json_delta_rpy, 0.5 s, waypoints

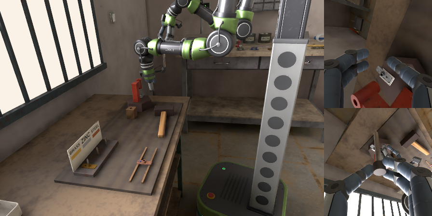R 474 50 1124, 14 37 -92, -91 41 2, 13, tips 0 -15 145, 12 16 146, -12 15 146. L 483 172 926, 27 -59 -76, -42 63 -65, 30, tips 0 24 145, 12 -23 147, -12 -23 146. Base. Camera -143 1094 1300, 48 -77 -42, -86 -51 -6

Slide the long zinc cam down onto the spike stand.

{"right": {"position": {"x": -4.5, "y": -8.9, "z": 0.6}, "rotation": {"roll": 0.0, "pitch": 0.0, "yaw": 0.7}, "grip": 0.00, "thumb": {"thumb_x": 0.0, "thumb_y": 11.1, "thumb_z": -4.3}, "index": {"index_x": 0.0, "index_y": -9.6, "index_z": -3.3}, "middle": {"middle_x": 0.0, "middle_y": -7.4, "middle_z": -2.8}}, "left": {"position": {"x": 45.0, "y": -37.6, "z": -15.0}, "rotation": {"roll": 9.0, "pitch": 10.6, "yaw": 42.0}, "thumb": {"thumb_x": 0.0, "thumb_y": -0.1, "thumb_z": 0.2}, "index": {"index_x": 0.0, "index_y": -0.3, "index_z": 0.1}, "middle": {"middle_x": 0.0, "middle_y": 0.1, "middle_z": 0.1}}, "base": {"forward": -0.1, "left": 0.1, "turn_left": 0.0}}
